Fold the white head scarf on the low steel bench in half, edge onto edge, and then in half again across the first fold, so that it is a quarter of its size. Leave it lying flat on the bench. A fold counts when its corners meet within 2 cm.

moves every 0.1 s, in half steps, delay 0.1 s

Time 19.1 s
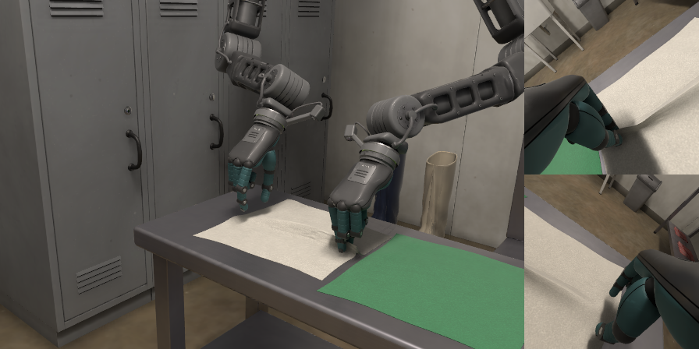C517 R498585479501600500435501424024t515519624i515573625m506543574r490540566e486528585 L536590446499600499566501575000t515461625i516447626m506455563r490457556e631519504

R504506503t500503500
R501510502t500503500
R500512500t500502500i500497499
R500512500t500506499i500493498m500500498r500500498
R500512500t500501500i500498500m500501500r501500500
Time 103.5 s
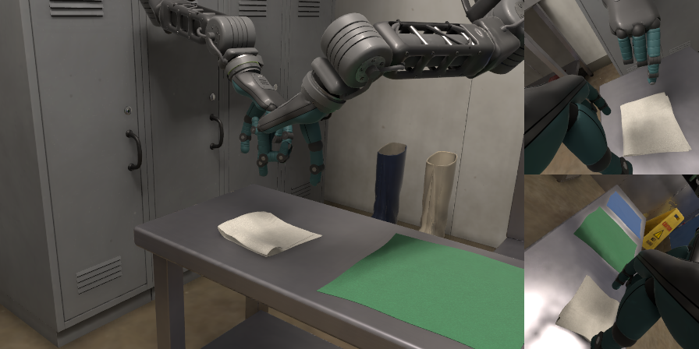C517 R502560476488598486575500434049t515503624i515591626m506544574r490540566e442495572 L514560442504600507589500454050t515498624i515409625m506457574r490460566e604508475

L503500498
hold
hold
hold
hold
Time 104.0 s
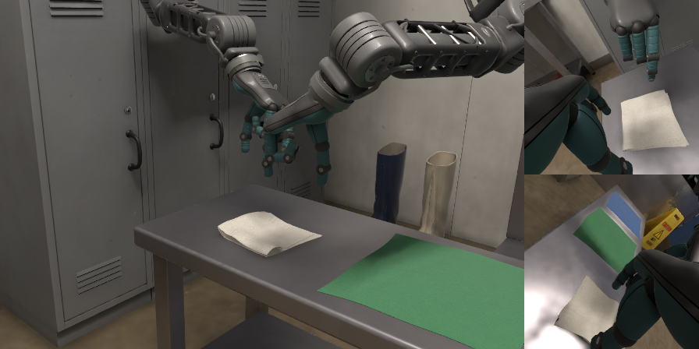C517 R502560476488598486575500434049t515503624i515591626m506544574r490540566e442495572 L514560441503600507589500455050t515498624i515409625m506457574r490460566e605508475

hold
hold
hold
hold
hold
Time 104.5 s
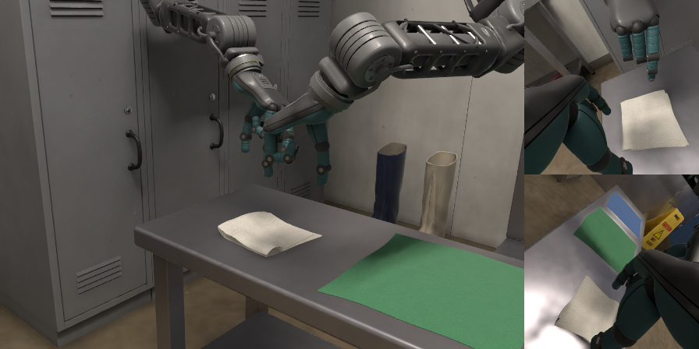C517 R502560476488598486575500434049t515503624i515591626m506544574r490540566e442495572 L514560442503600507589500455050t515498624i515409625m506457574r490460566e605508475

done
